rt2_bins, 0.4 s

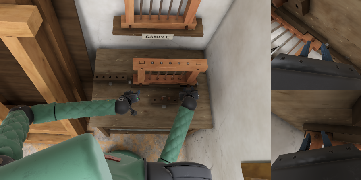R 617 -468 56, 72 -22 -66, 0 95 -32, 36. L 567 -114 100, 64 -35 -69, -1 89 -46, 36. Base. Camera 142 -118 1271, 35 0 -94, 2 -100 0

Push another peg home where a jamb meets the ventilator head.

0 102 150 143 79 159 166 171 135 96 194 59 185 155 78 128 128 128
